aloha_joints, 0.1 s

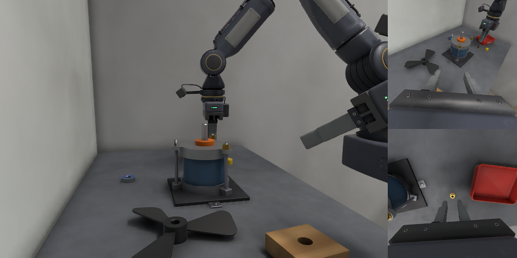R joints 17 29 -19 101 -12 41 -1, 410 -431 70, 1 0 -100, -40 -92 0, 24. L joints 21 43 40 123 -42 -7 -23, 443 -36 157, 35 -77 -53, -91 -41 0, 56. Torso joints 489. Base. Camera 790 266 235, -42 -90 -15, -91 42 -1
[0.372, 0.759, 0.703, 2.150, -0.733, -0.127, -0.405, 0.51, 0.291, 0.514, -0.325, 1.754, -0.207, 0.709, -0.011, 0.21, 0.489, 0.000, 0.000, 0.000]

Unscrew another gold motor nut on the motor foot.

[0.373, 0.759, 0.704, 2.150, -0.734, -0.126, -0.405, 0.51, 0.190, 0.420, -0.398, 1.723, -0.183, 0.850, 0.224, 0.21, 0.489, 0.000, 0.000, 0.000]
